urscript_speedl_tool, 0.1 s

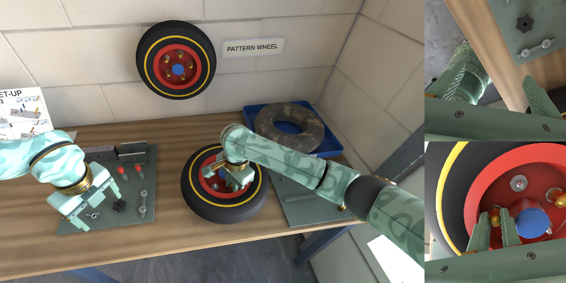R 63 575 343, 1 100 0, -64 0 77, 17. L -276 488 225, 0 100 0, 51 0 86, 87. Base. Head -9 47. Camera 675, 0 73 68, 100 0 0

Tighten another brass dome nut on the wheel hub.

speedl(in_tool([0.000, -0.001, 0.000, -0.06, -0.02, 2.19]), a=5) # right
rq_move(228) # right
speedl(in_tool([0.000, 0.000, 0.000, 0.00, 0.00, 0.00]), a=5) # left
rq_move(54) # left
set_base([0.000, 0.000, 0.00])
set_head([0.00, 0.00])
